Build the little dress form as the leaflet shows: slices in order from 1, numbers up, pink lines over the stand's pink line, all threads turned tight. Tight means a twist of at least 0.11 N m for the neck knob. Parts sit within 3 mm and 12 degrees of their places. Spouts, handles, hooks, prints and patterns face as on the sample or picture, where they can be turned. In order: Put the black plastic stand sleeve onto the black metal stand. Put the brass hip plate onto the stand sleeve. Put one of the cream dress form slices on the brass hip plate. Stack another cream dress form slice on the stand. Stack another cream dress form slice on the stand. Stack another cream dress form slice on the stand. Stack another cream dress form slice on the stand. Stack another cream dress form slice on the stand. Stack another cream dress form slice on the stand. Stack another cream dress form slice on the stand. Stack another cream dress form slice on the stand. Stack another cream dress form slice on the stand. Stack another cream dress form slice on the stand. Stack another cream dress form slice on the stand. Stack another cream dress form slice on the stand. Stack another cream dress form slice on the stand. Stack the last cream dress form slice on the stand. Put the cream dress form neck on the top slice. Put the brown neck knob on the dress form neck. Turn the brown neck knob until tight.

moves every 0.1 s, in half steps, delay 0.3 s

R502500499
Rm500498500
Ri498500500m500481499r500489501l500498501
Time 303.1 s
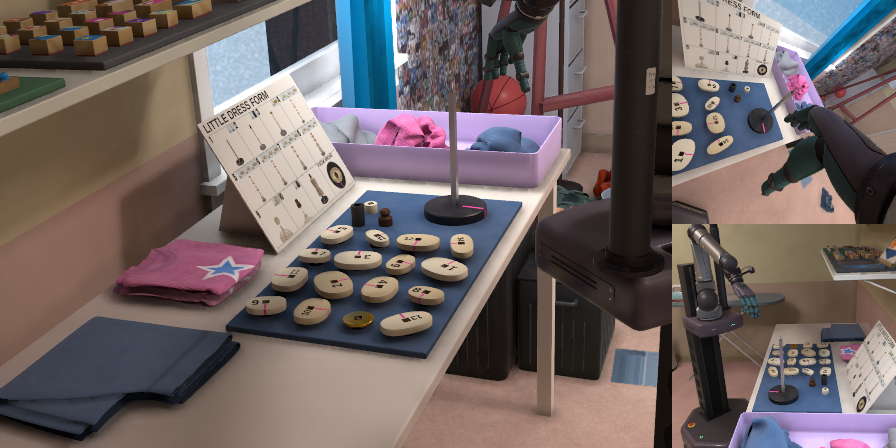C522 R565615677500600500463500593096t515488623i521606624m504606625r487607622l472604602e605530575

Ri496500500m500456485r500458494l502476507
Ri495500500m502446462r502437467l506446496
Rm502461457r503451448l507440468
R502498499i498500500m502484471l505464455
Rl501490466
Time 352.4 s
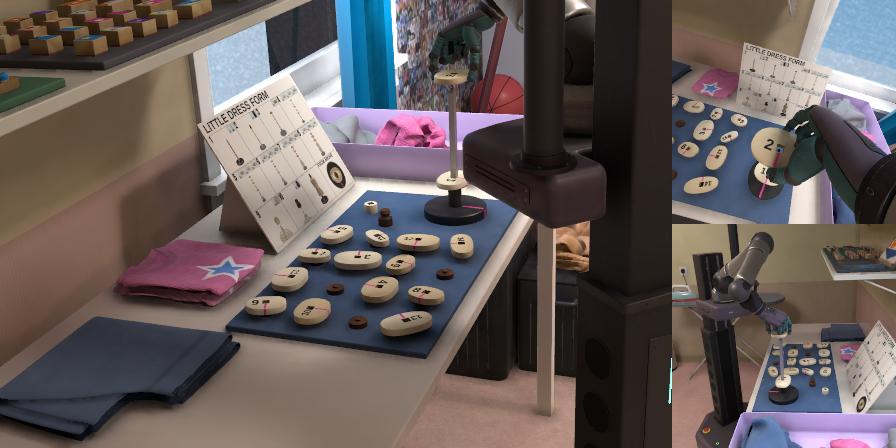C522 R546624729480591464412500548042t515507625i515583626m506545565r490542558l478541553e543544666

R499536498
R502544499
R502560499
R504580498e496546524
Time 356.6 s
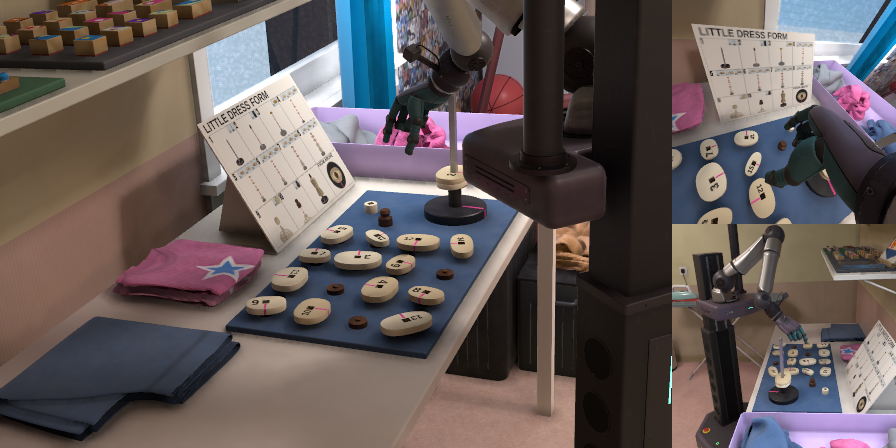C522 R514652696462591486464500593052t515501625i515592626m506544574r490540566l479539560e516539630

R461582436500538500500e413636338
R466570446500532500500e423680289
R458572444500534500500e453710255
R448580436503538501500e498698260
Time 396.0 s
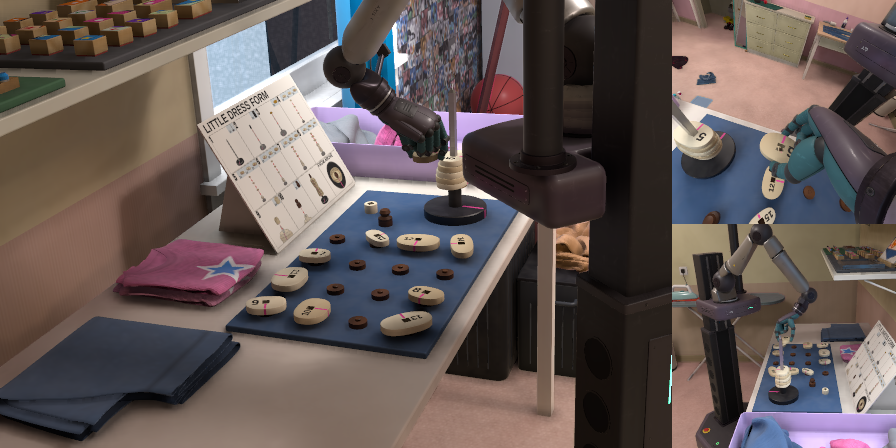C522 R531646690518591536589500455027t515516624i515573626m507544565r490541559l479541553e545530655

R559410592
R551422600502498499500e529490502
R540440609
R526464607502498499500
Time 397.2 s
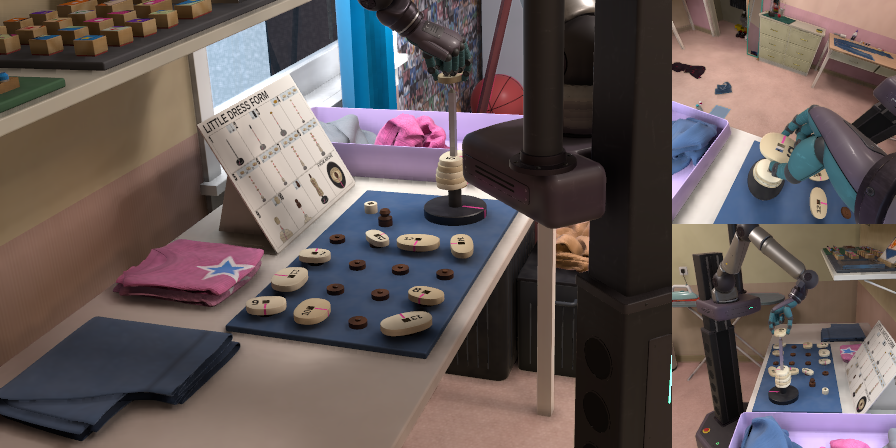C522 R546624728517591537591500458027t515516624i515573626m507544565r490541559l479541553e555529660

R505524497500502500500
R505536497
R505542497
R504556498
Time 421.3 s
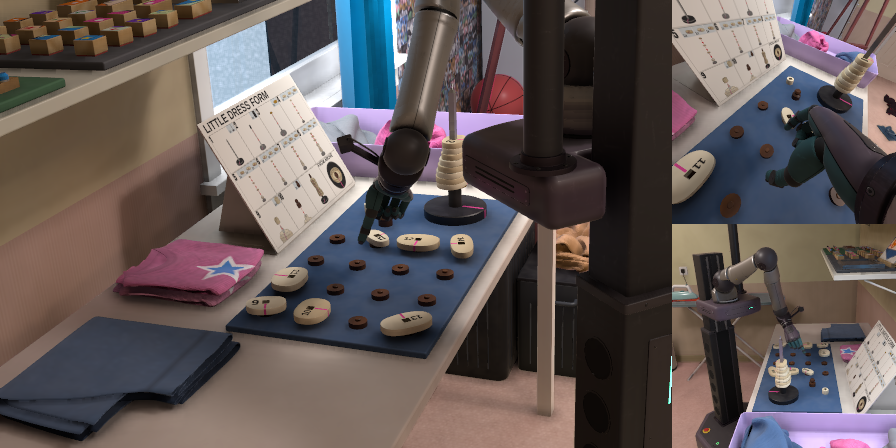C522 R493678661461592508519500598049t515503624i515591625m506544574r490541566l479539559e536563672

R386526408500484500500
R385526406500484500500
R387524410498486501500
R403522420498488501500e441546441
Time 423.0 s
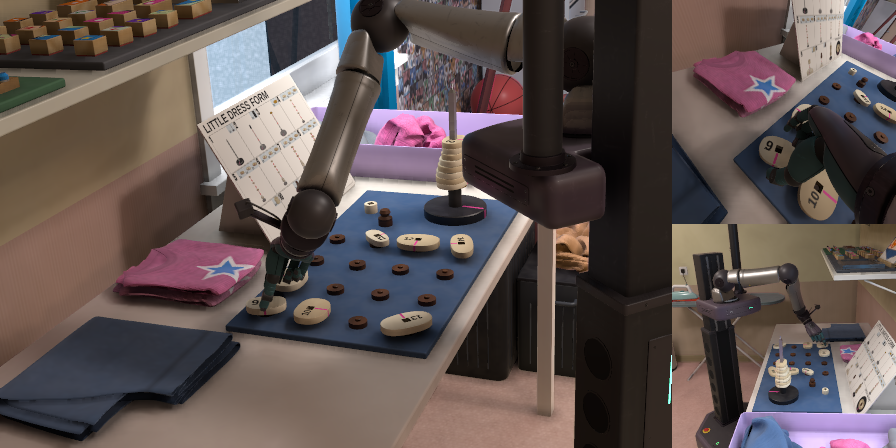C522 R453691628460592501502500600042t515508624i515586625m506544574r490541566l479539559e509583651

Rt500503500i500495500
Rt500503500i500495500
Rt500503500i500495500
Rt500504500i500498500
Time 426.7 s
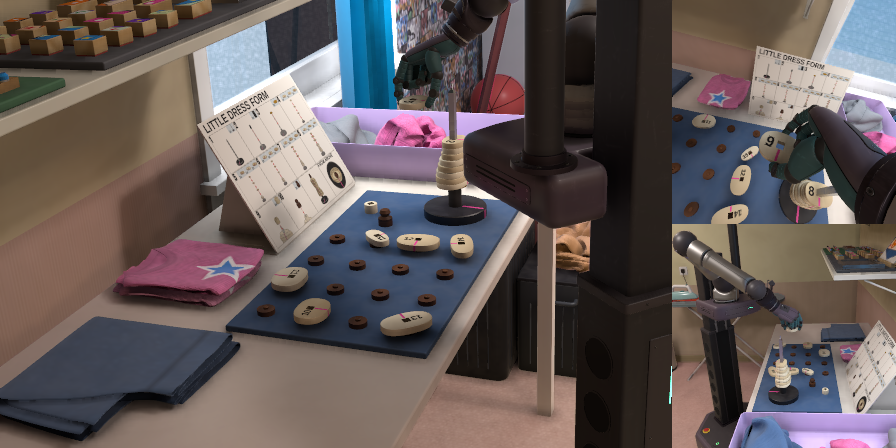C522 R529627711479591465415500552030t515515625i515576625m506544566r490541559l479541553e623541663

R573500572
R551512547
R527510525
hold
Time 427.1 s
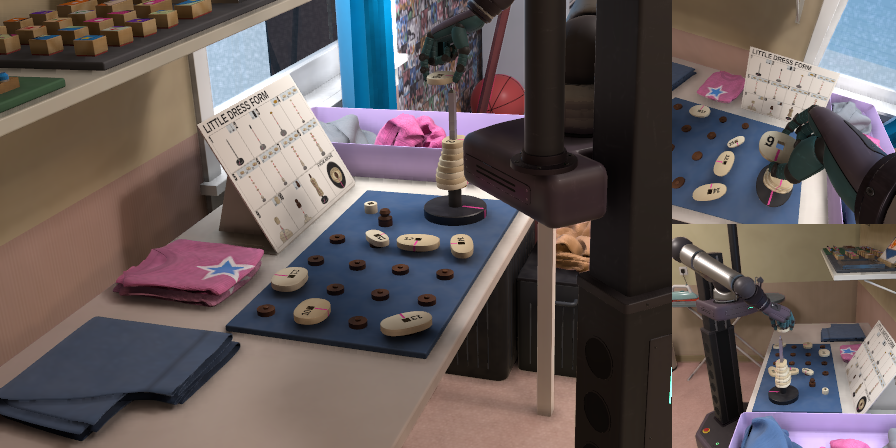C522 R543623725481591464412500548030t515515625i515576625m506544566r490541559l479541553e626546665

hold
hold
R499500498
hold
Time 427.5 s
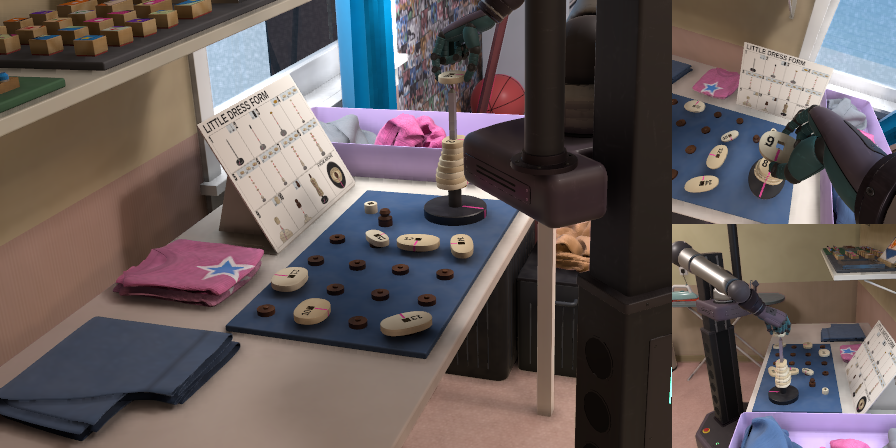C522 R547624729481591464412500548030t515515625i515576625m506544566r490541559l479541553e626549666

hold
hold
R498500496
hold
hold
R499498498
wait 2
R499512498
R501524497500502500500
R501536497t501507499i500494499m500501499r500501499
R501544497
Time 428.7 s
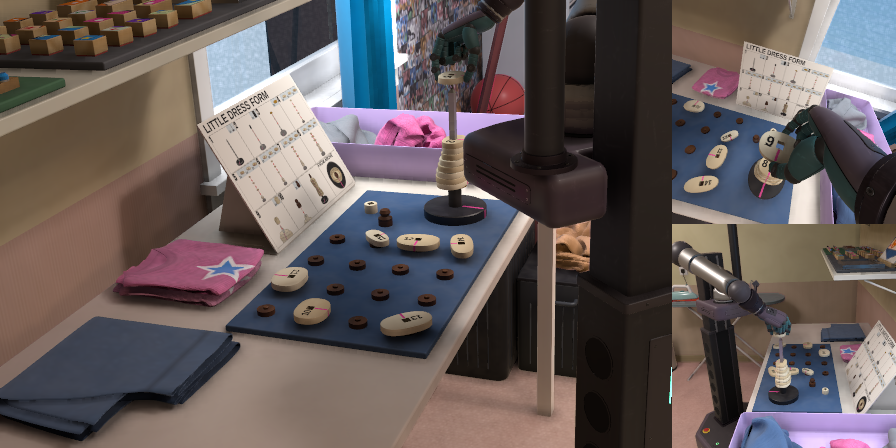C522 R546625729481591464412500548030t515515625i515576625m506544566r490541559l479541553e626549667

R501564497
R500588496
R498610496
R498620496
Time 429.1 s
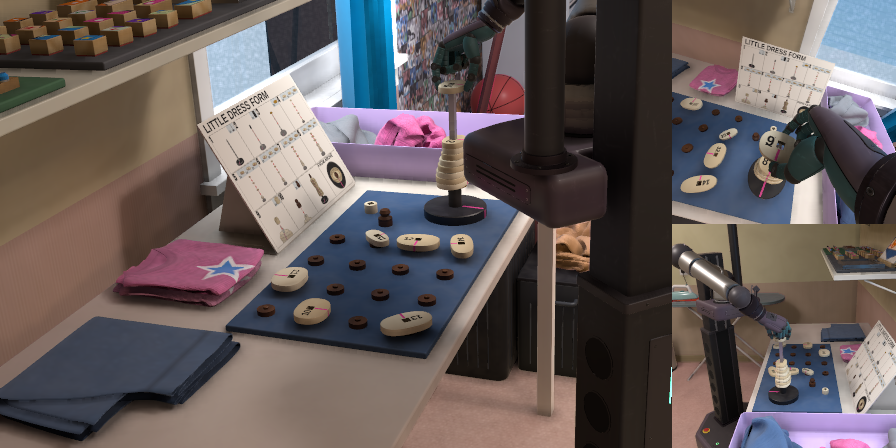C522 R547632729480591464413501549030t516515624i514576625m506545565r490542558l479541553e627552668

R499602498
R501576497
R501542497
hold
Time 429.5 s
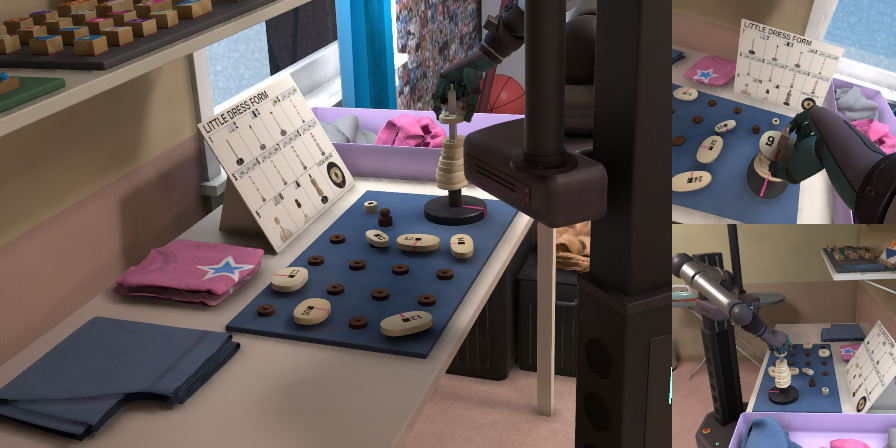C522 R546649729480591464413501549030t516515624i514576625m506545565r490542558l479541553e627562673

hold
hold
hold
R499496498t500504500i501497500
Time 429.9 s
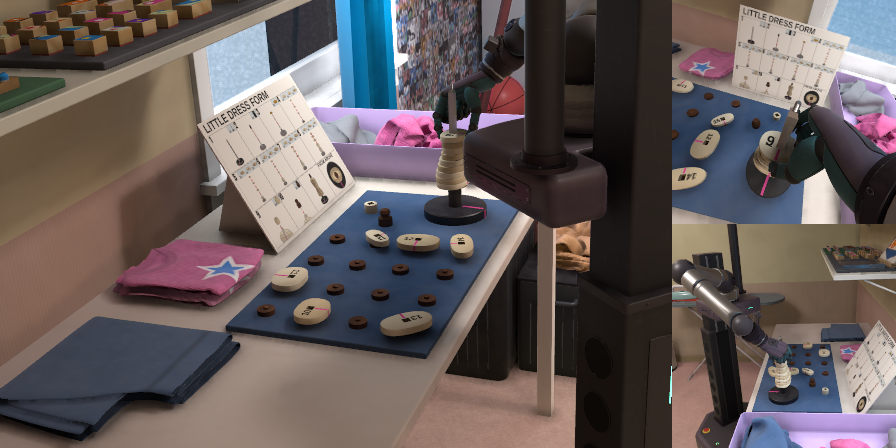C522 R547655729480591464413500549030t516515624i514576625m506545565r490542558l479541553e627566674

R499492498t500499500i500499500
R500470500t500498500i500502500
R501444502t500496500i500504500e503474488
R504406505t500490500i500511500m500499502r500500502l500500502
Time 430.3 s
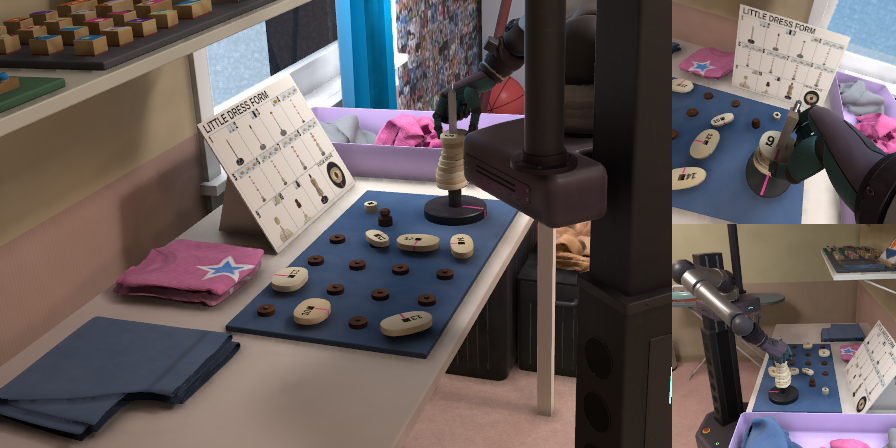C522 R547655729480591464413500549031t515515624i515577625m506545565r490542558l479541553e627565674

R505380506t500487500i500515500m500499505r500499504l500499504
R499366498m500500506r500499504
R489372485500498500500m500500506r500499504l501498503
R467408454t500499500r500499503l501499503
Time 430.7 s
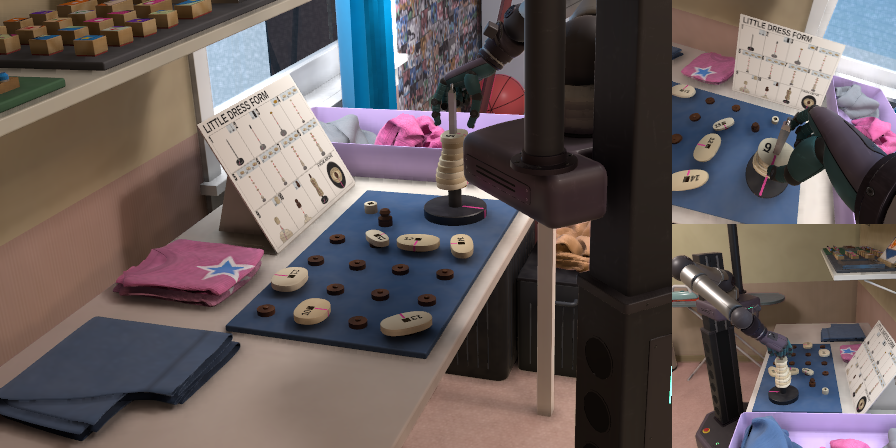C522 R547643730480591464413500549046t515505625i514588625m506544568r490542561l478541555e627559671

R447452425500496500500r500500502l500500502
R432500404m500500501r500500502
R426532394500496500500
R424552390498496501500
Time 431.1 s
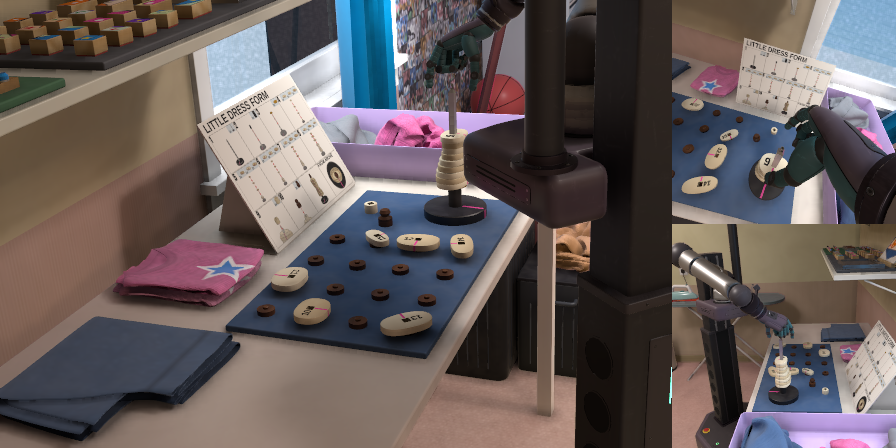C522 R543627725481591464412500548053t515500624i515593625m506544573r490540565l479539559e626548666

R424562390
R426566389500496500500
R426566389500496500500
R426566389500496500500
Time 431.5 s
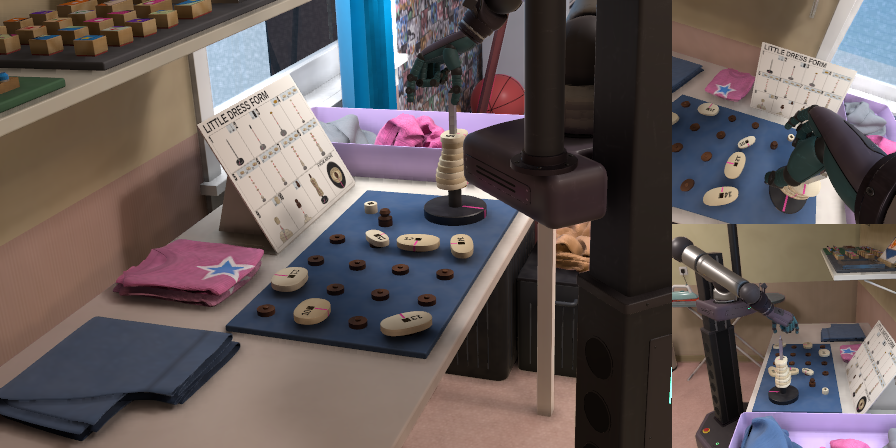C522 R532633708482591463411501546053t515500624i515593625m506544574r490540566l478539559e624545665

R425566392501496502500
R425566392501496502500
R425564392
R426564389500496500500
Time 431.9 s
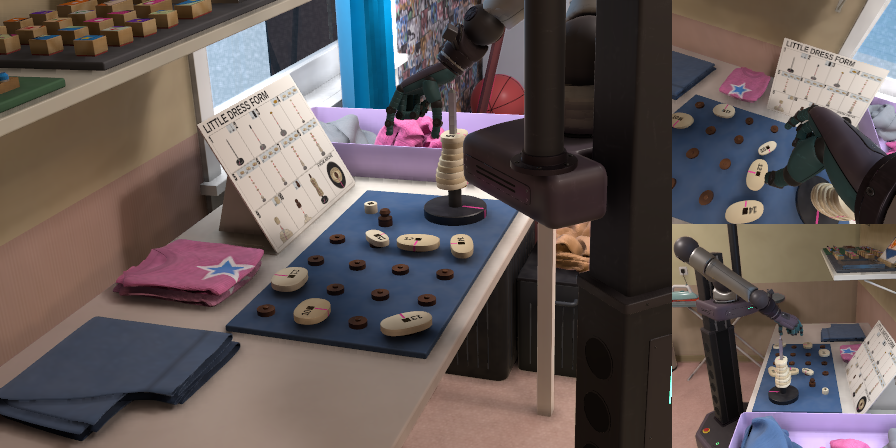C522 R520644690483591463410501544053t515500624i515593625m506544574r490540566l478539559e619545669

R426566389
R426566389500496500500
R427566391502496499500
R427566391502496499500
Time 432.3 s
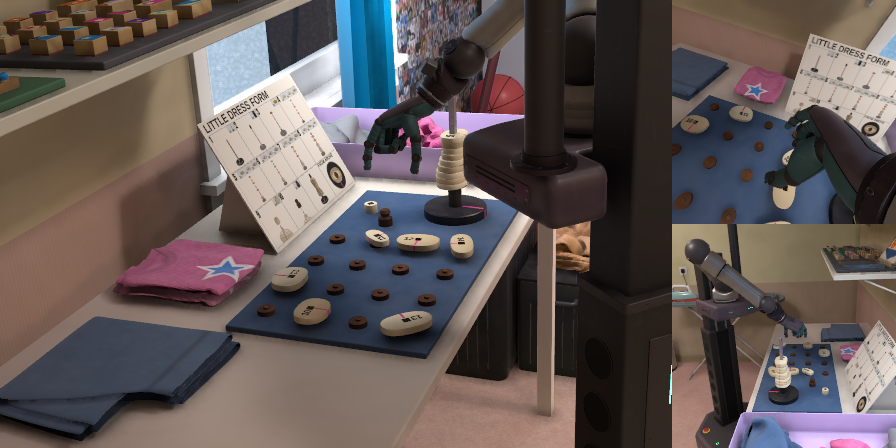C522 R508655673483591462409500542053t515500624i515593625m506544574r490540566l478539559e607548676

R427564391502496499500
R427566391500496500500
R427566391500496500500
R427566391
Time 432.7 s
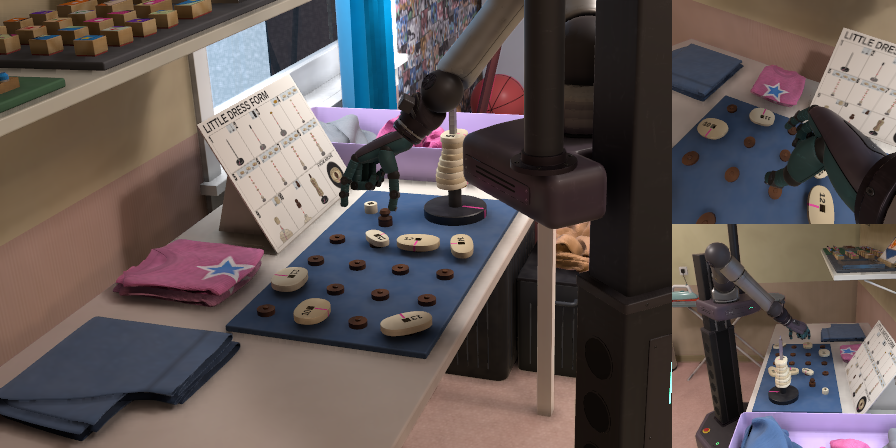C522 R496665656484591462408500540053t515500624i515593625m506544574r490540566l478539559e587553682

R427566391501496502500
R428566390
R430564394500496500500
R440556406
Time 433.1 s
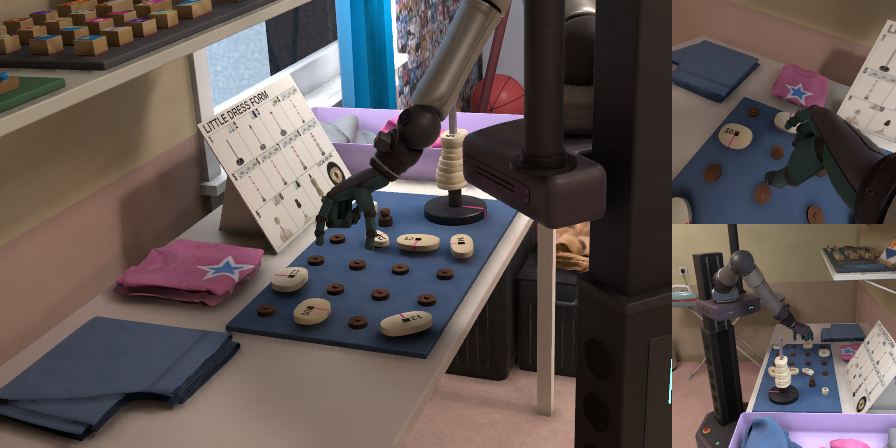C522 R485676638485591462408501538053t515500624i515593625m506544574r490540566l478539559e564563684

R452544425
R471526452
R486512476
hold
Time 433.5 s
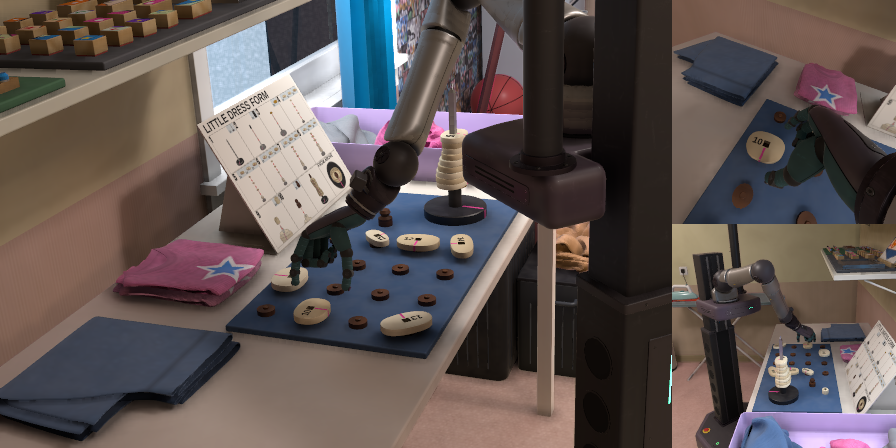C522 R474686623486591461407501537053t515500624i515593625m506544574r490540566l478539559e544573680

hold
hold
hold
hold
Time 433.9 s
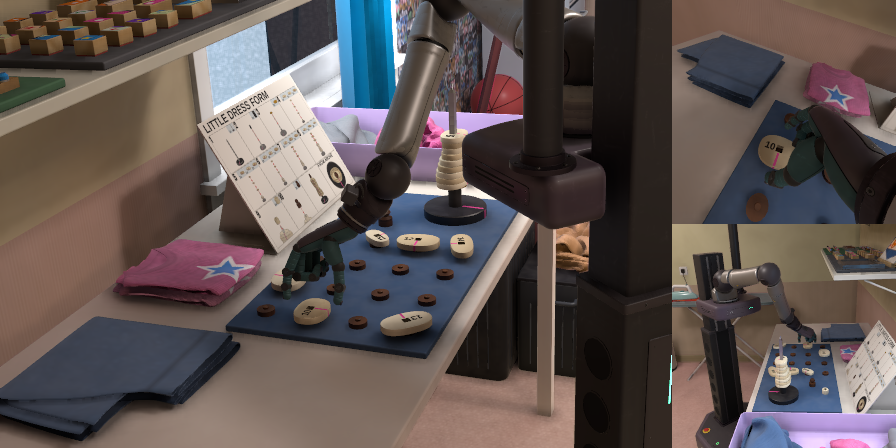C522 R472688620486591462407501537053t515500624i515593625m506544574r490540566l478539559e541575679

hold
R504498500
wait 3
R502498499
hold
R502500499t500505500i501494500
R500516500
R500534500t500505500i500494500
R500540500t500504500i500494500
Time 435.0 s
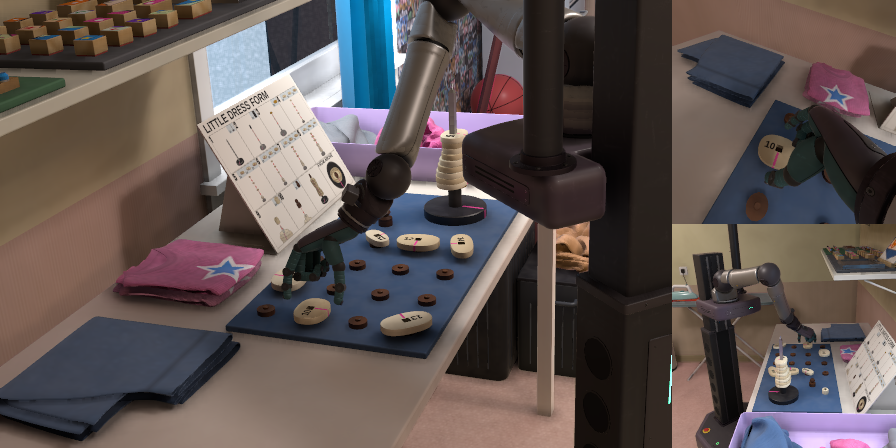C522 R473687620486591462407501537053t515501624i515593625m506544574r490540566l478539559e541575679

R502532499501498502500t500504500i500494500
R503520501t500504500i500494500
Rt500504500i500495500
Rt500504500i500495500
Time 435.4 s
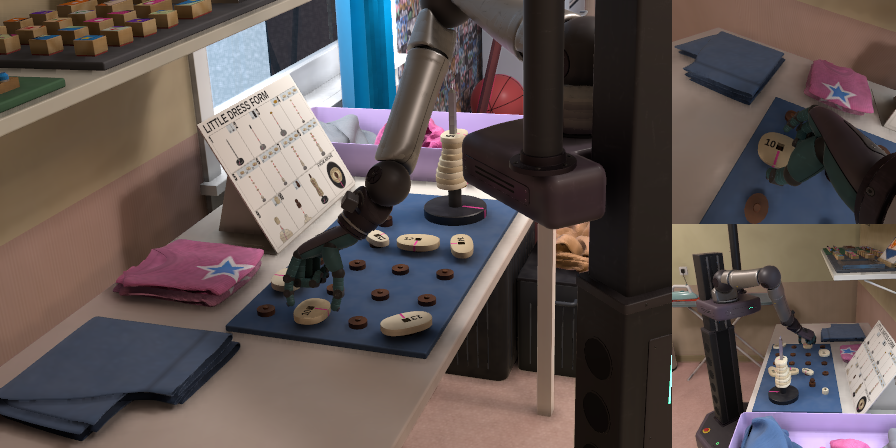C522 R472692620486591461407501536042t515507624i515584625m506544574r490540566l478539559e540581679

Rt500504500i500501500
R502498499t500501500i500498500
Rt500505500i500493500m500500498r500500498l501500498
Rm500500497r500500497
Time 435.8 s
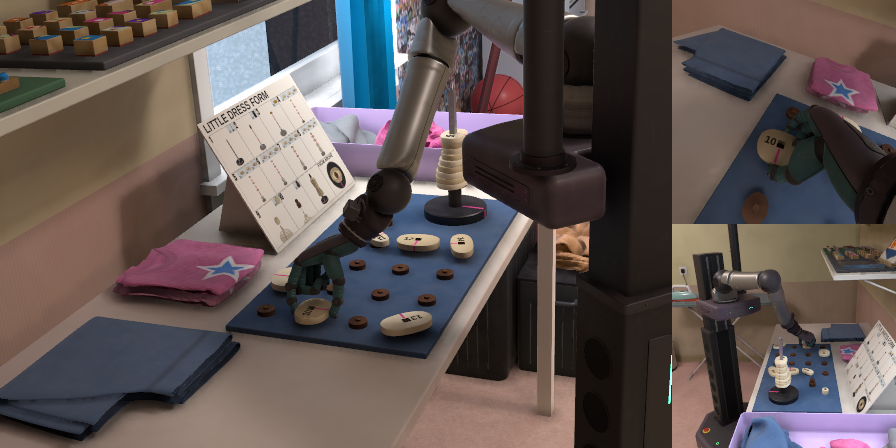C522 R472694620485591462407500536036t515511624i515581625m506544574r490540566l478539559e541582680

Rt500506500i501492500m500500497r500500497l501500497
Ri501493499m500500497r500500497
Rt500507499m500500497r500500497l500500498
R504488500m500500497r500500497l500500498
R505466502
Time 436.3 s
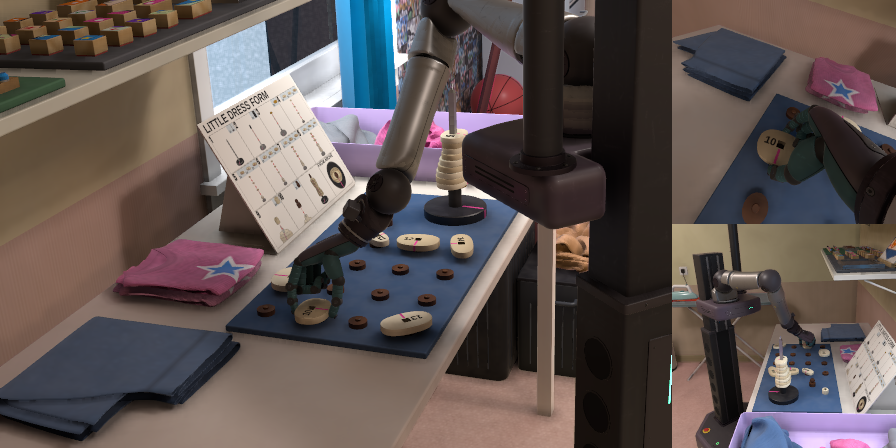C522 R472694620485591462407500536035t515511625i515579626m506544570r490540563l479539556e541582680

R517442518500502500500m500500497r500501498l500501498
R537422545
R554416572500504500500
R569416589500504500500
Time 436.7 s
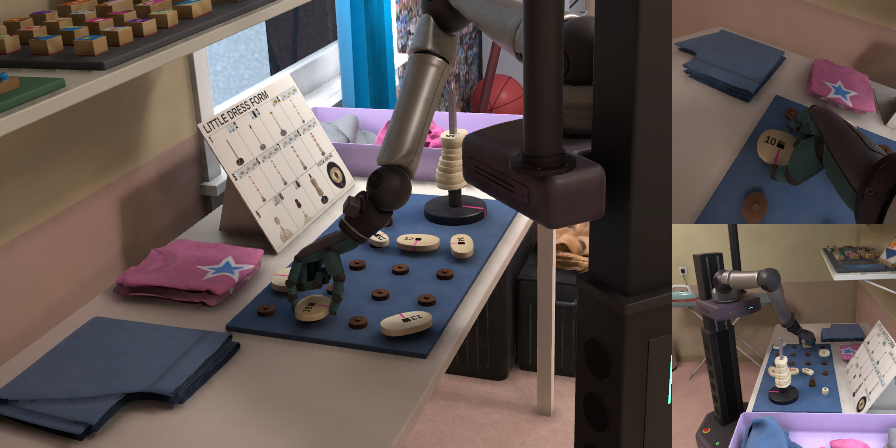C522 R473690621485591462407500536035t515511624i515579625m506544567r490540560l479540554e542578680

R575420597500504500500
R577424603500504500500
R578426605500504500500
R580426604499504498500
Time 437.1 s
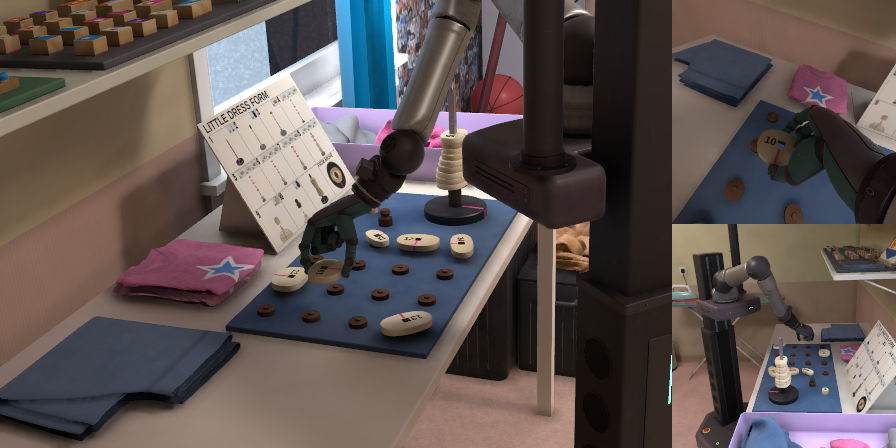C522 R482677634484591462408500538035t515511624i515579625m506544565r490541559l479540553e558563683

R578426605500504500500
R580426604500504500500
R580426604500504500500
R581426606500504500500
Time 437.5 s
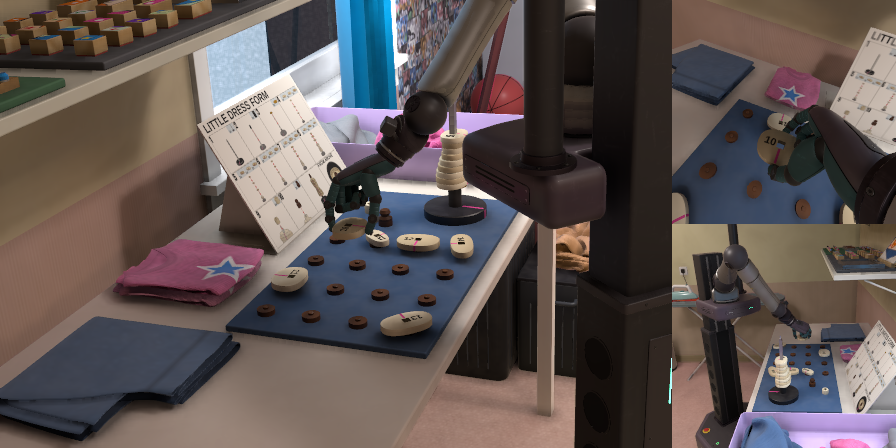C522 R493665651484591463409500540035t515511624i515579625m506544565r490541559l479540553e581552682

R578426605500504500500
R578428605500504500500
R578428605500504500500e591480448
R578426605500504500500e578480450
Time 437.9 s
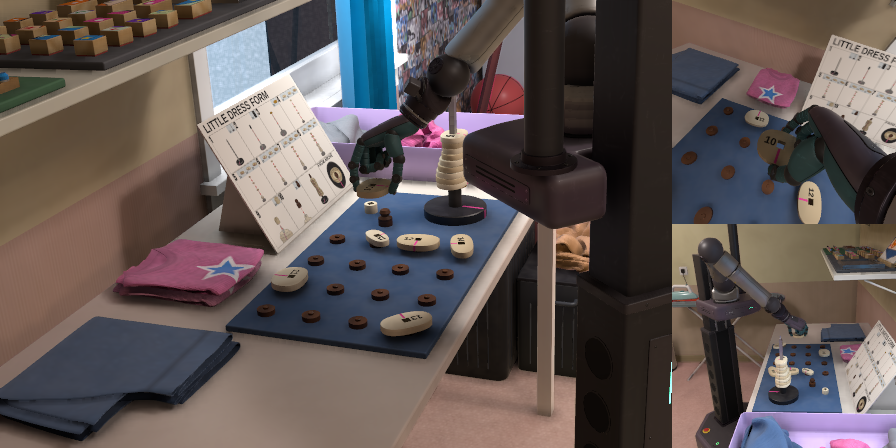C522 R505654668483591463409500542035t515511624i515579625m506544565r490541559l479540553e603546676

R578426605500504500500e566484453
R577426603500504500500e557490458
R578426605500506500500
R575426604
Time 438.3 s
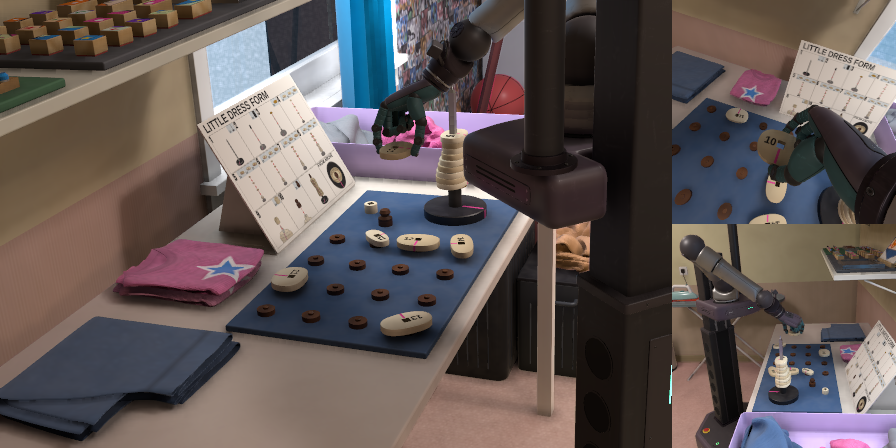C522 R517642685482591464410500544035t515511624i515579625m506544565r490541559l479540553e617543668

R578428605500504500500
R579432607
R580442608500502500500t501506500r499501499
R581456612
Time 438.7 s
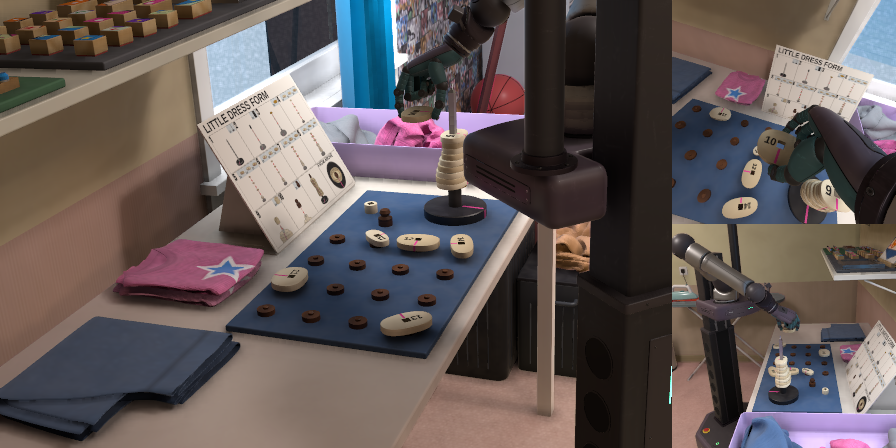C522 R529630703481591464412500547035t515511624i515579625m506544565r490541559l479540553e625542662

R575476604
R565498587
R544510557
R525510530
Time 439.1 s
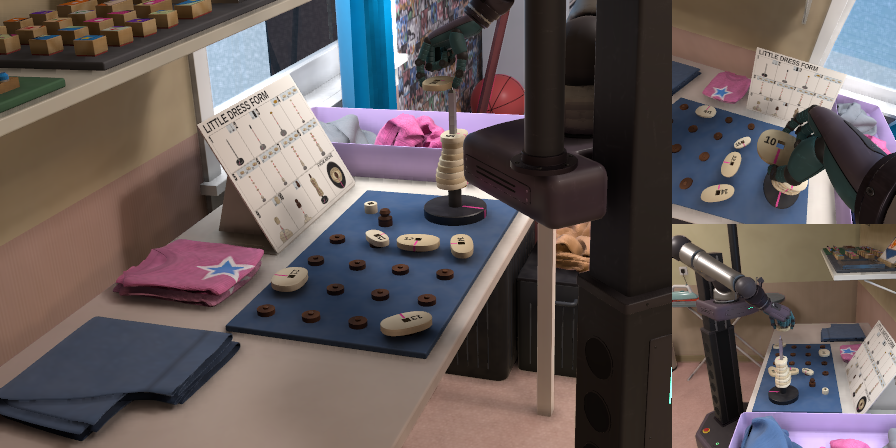C522 R541623721481591464412500548035t515511624i515579625m506544565r490542558l478541553e627545663

hold
hold
hold
R499500498
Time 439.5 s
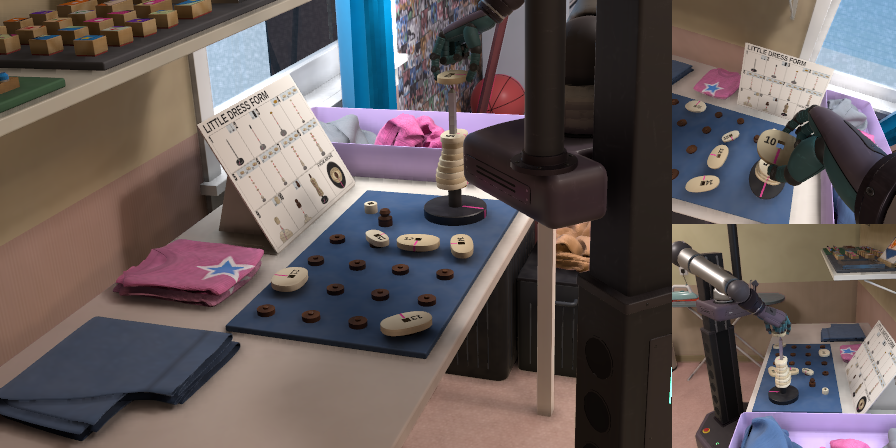C522 R547624729481591464412500548035t515511624i515579625m506544565r490542558l478541553e627549666

hold
hold
hold
R498498496
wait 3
R499512498500502500500
R497524499
R497536499
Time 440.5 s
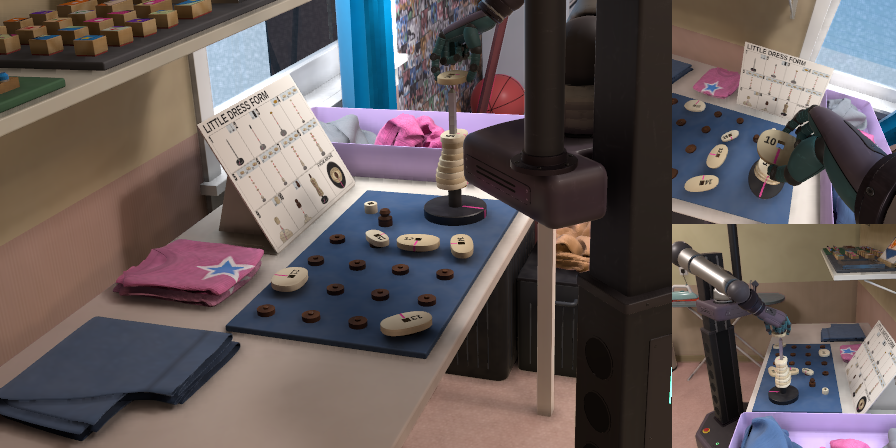C522 R547624729481591464412500548035t515511624i515579625m506544565r490542558l478541553e627549666

R499542498500502500500
R501558497
R500576496
R498596496
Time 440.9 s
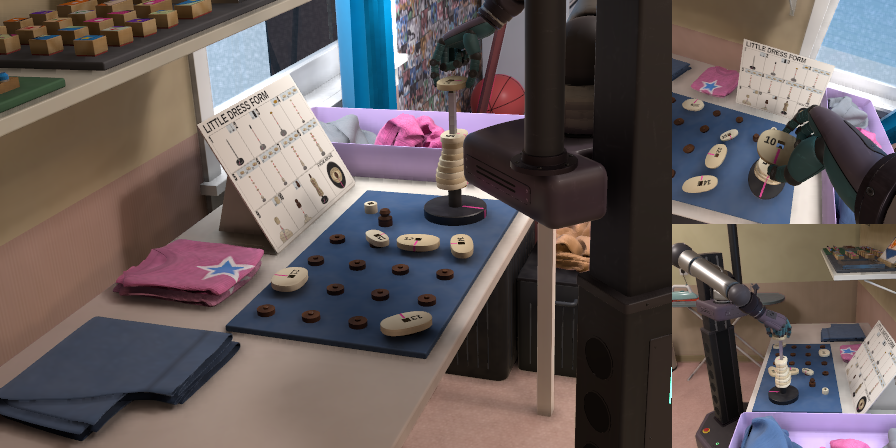C522 R546629729480591464413500548035t515511624i515579625m506544565r490542558l478541553e627551667

R498606496
R499594498
R501570497e504548518
R501540497e504530509
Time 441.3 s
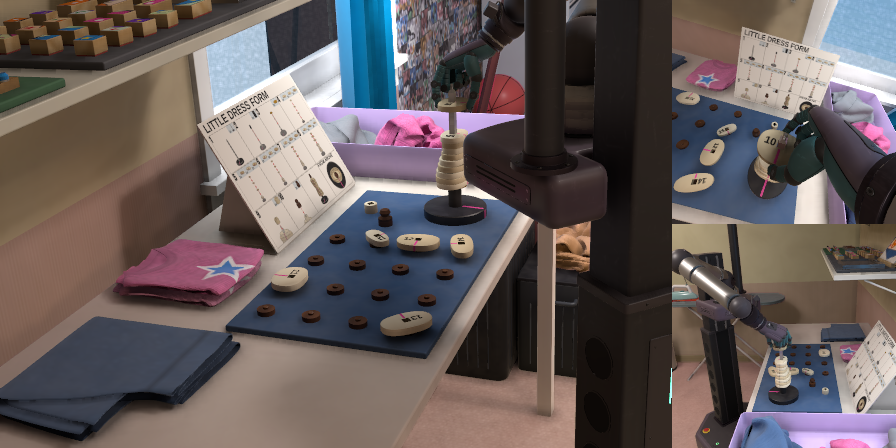C522 R546643729480591464413500549035t515511624i515579625m506544565r490542558l478541553e627558671

Re504514503
hold
hold
hold
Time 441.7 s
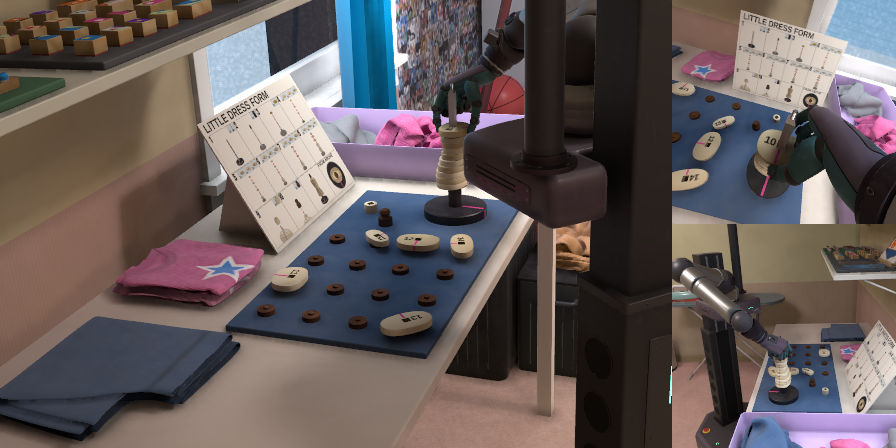C522 R547652729480591464413500549035t515511624i515579625m506544565r490542558l478541553e628564673

R499498498t500504500i500497500
R500494500t499500500i500499500
R509484514t500498500i500502500
R515470528t500496500i500504500
R506446526t500490500i500512500m500500502r500500502l500500502
R485424509t500492500i500511500m500500505r500498503l501498503
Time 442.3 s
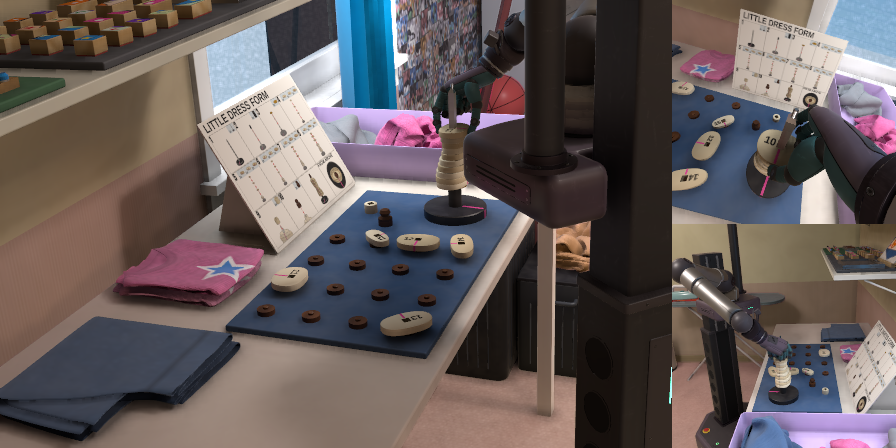C522 R547652729480591464413500549037t515509624i515580625m506544565r490542558l478541553e628564673

R455410479500498500500t500496500m500500506r501497504l501498503
R431408453500496500500m500500506r500498503l501499503
R412426431500494500500r500500502
R401452416r500500502l500500502
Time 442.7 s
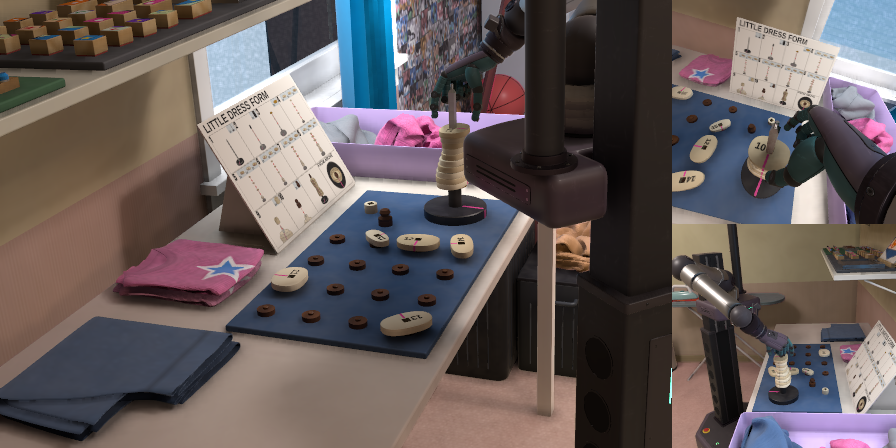C522 R546642732480591464413500549051t515501624i515591625m506544570r490540561l479539556e626559672

R397486409500494500500m500500501r500500502e471464498
R396516405l500500502
R398540406500494500500r500501501
R402554409r500501501
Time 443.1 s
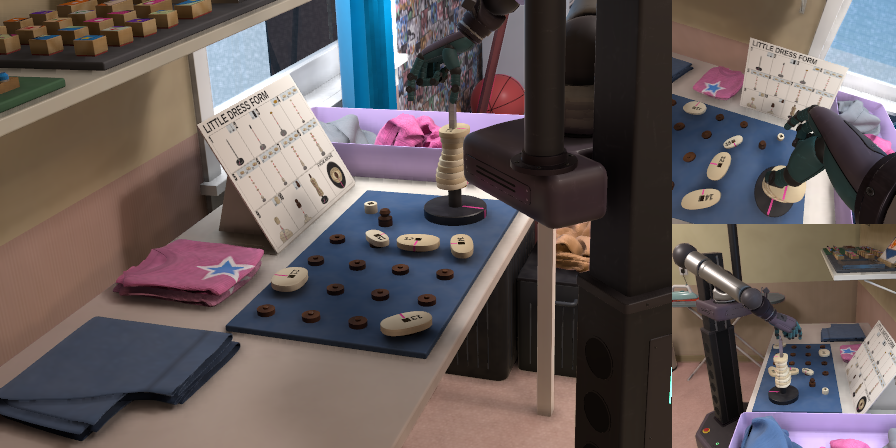C522 R531632720481591464411500546051t515501624i515592625m506544574r490539564l479539558e621549670

R405564412500496500500
R408570413500496500500
R411576414500494500500
R411576414
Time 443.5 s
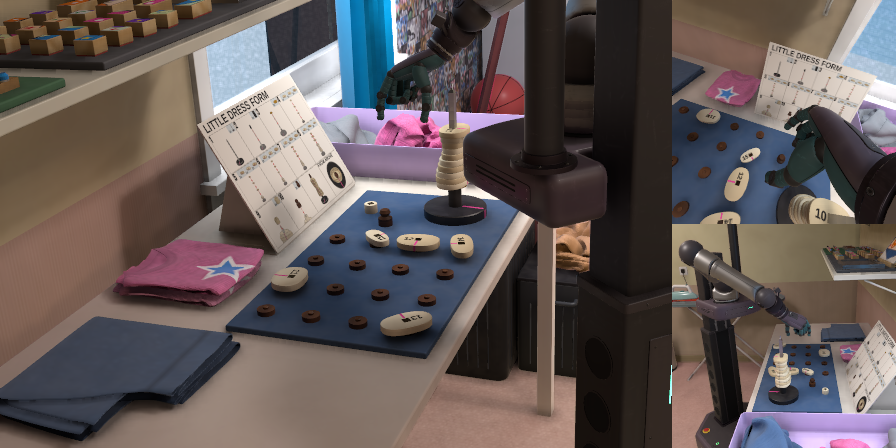C522 R516640705483591463410501544051t515501624i515592625m506543574r490540566l479539560e614548673

R411578414501496502500
R411578414501496502500
R409578415501494502500
R409576415
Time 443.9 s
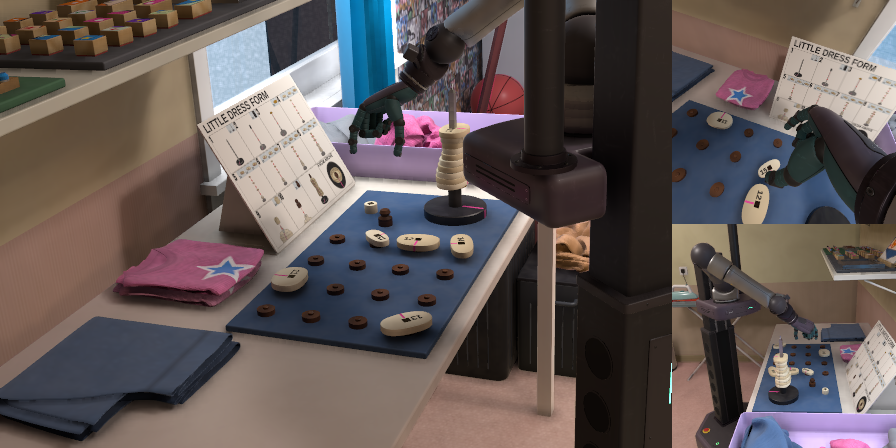C522 R501652692484591462409501541051t515501624i515592625m506543574r490540566l479539560e603552680

R410576416502494499500
R412576416
R412576416500496500500
R412576416500496500500
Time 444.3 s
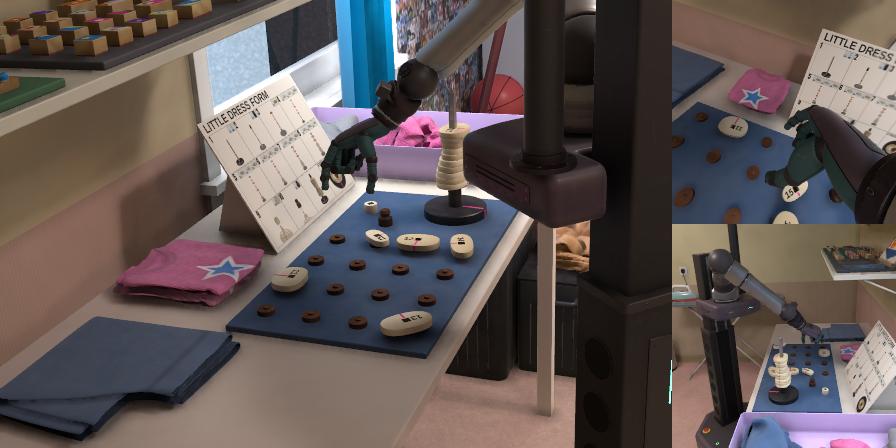C522 R487665678484591462408500539051t515501624i515592625m506543574r490540566l479539560e586559685

R412578416500496500500
R414576417500494500500
R424566428
R441552441
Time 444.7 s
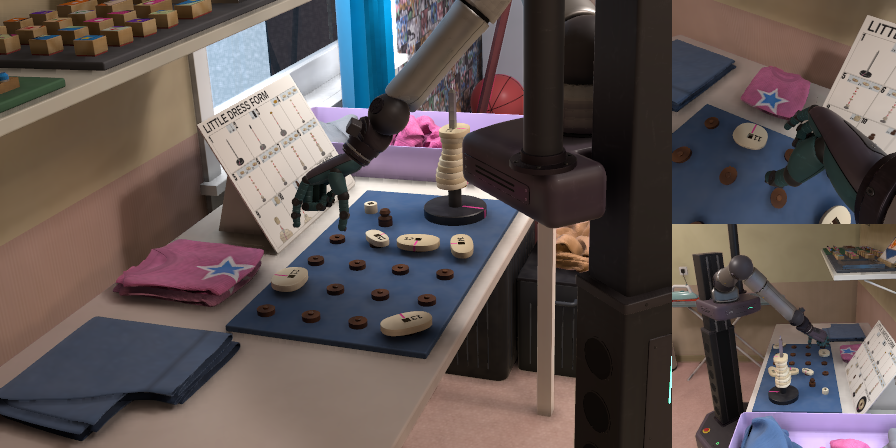C522 R473677665486591461407501536051t515501624i515592625m506543574r490540566l479539560e567567686

R463530464503498501500
R484514481
hold
R501500497
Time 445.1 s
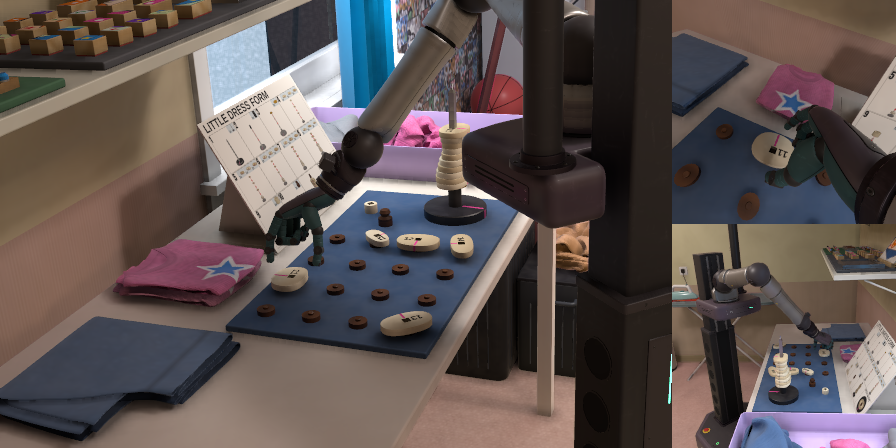C522 R462687654487591461406501534051t515501624i515592625m506543574r490540566l479539560e552574684

hold
hold
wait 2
R504496500
hold
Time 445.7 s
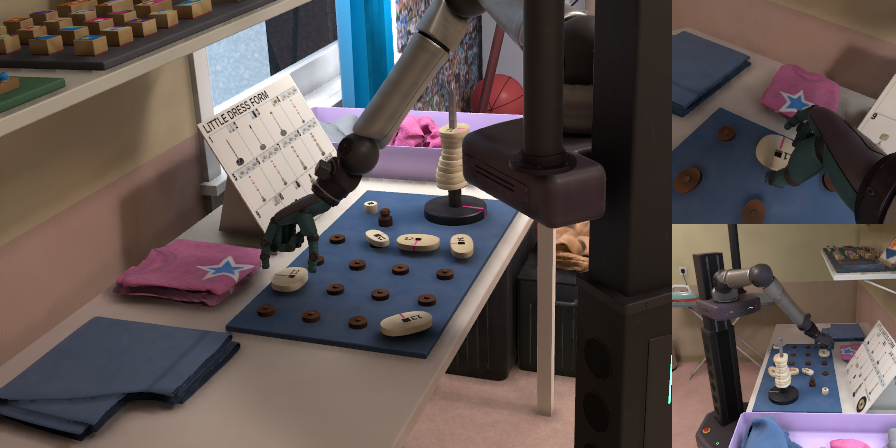C522 R461688653486591462406500534051t515501624i515592625m506543574r490540566l479539560e551575683

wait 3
R503510501
R501522502
R501532502
R501532502
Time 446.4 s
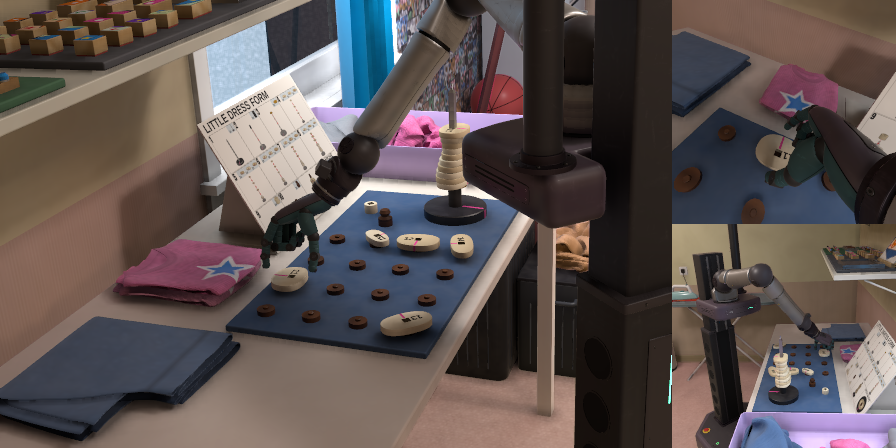C522 R462688654486591462406500534051t515501624i515592625m506543574r490540566l479539560e551575683

R502524499
hold
hold
hold
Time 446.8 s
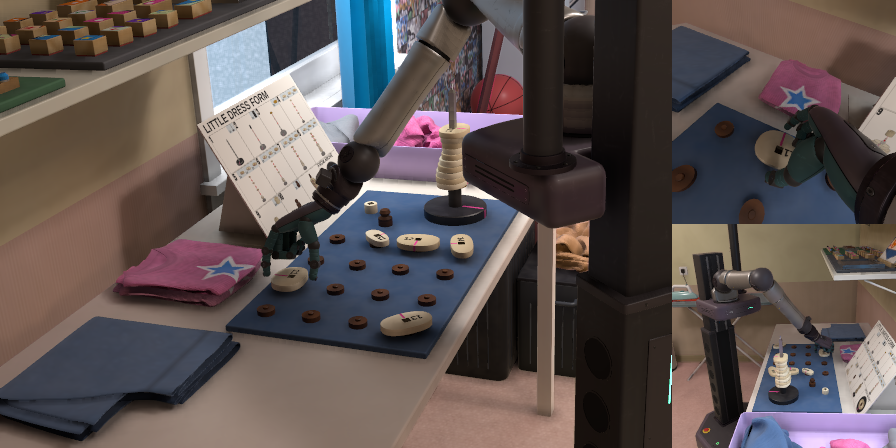C522 R461693654487591462406500534051t515501624i515592625m506543574r490540566l479539560e551580684

hold
R504500498t500505500i500494500
R504504498
Rt500505500i500494500
Rt500505500i500494500
Ri500494500
